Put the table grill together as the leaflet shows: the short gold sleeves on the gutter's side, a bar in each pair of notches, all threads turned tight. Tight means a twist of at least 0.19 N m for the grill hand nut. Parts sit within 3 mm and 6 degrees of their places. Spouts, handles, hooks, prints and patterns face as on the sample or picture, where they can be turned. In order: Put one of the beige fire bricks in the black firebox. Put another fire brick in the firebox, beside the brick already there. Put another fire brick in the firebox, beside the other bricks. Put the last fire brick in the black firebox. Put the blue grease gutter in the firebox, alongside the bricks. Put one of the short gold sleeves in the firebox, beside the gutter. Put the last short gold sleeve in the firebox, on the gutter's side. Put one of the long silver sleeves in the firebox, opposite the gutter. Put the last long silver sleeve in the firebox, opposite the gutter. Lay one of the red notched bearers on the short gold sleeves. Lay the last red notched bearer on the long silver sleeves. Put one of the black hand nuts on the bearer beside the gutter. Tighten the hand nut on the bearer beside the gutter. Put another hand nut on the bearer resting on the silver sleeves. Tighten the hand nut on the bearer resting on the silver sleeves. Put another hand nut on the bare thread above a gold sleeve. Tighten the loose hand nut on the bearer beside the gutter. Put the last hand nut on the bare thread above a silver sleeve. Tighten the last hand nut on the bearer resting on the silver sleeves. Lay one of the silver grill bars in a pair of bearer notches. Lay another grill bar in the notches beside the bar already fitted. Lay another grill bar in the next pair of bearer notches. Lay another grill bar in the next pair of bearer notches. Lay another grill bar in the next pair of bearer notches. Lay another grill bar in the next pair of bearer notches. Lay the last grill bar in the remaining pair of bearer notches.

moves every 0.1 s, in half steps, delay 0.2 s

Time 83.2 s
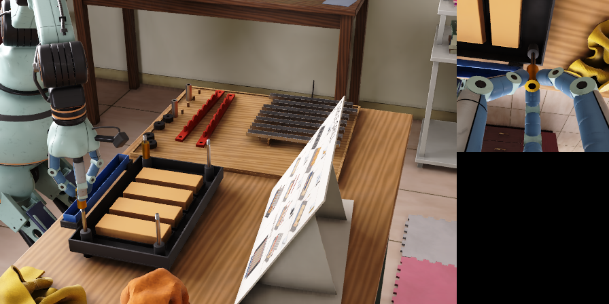C529 R429665510500600501437501423011t500486646i511506646m488507646e401589591

hold
hold
hold
R500514500
R500528500
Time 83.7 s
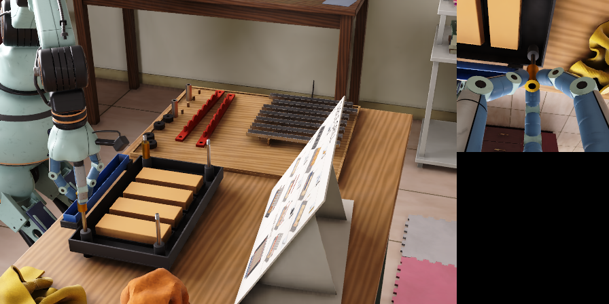C529 R429667510500600501437501423011t500486646i511506646m488507646e402589590

R500538500
R500540500
R499536502
R500526500
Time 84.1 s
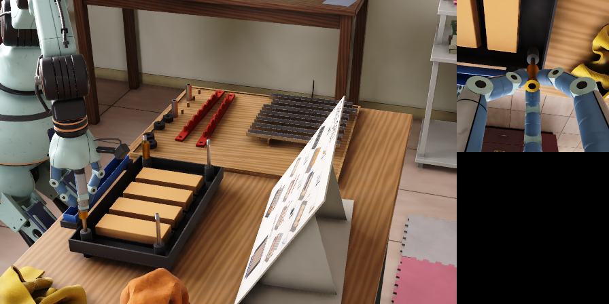C529 R429671510500600501437501423011t500486646i511506646m488507646e402591590

R500520500
R500516500
R500510500
hold
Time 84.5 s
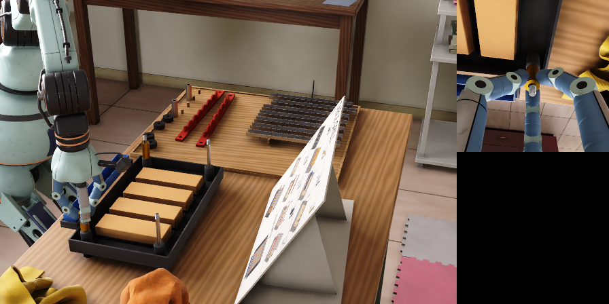C529 R429679510500600501437501423011t500486646i511506646m488507646e402593589

hold
Rt500506497i493496496m507495496
Rt500500501i499500500m501500500
Rt500498500i502501500m498501500
Rt500496500i504502500m497502500
Rt500495499i506503500m495503500
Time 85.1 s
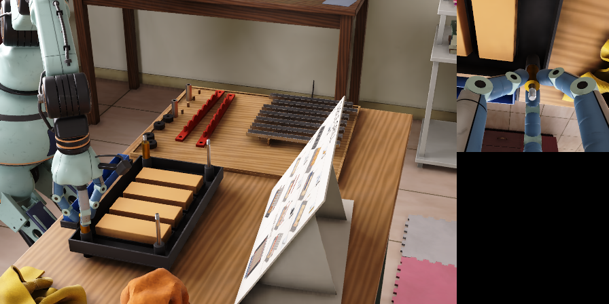C529 R429679510500600501437501423012t500486647i512507646m487507646e403593589

Rt500495500
Rt500497500m498501500
Rt500499500
hold
